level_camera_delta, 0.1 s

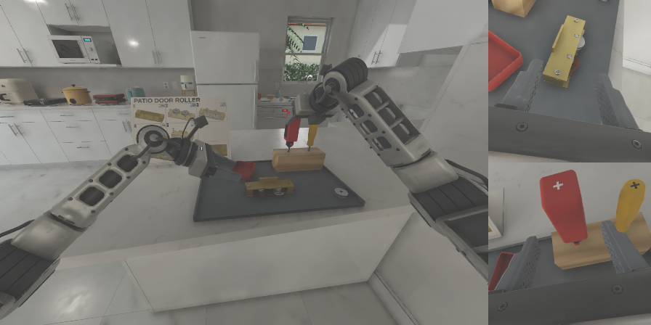R 183 131 535, -9 60 80, 99 1 11, 68. L -29 234 393, 83 51 25, 26 5 -96, 58. Base. Camera 349, 0 47 88, 100 0 0

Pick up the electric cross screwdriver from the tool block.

R499501502500501499500 L526534517495512506500 B500500500
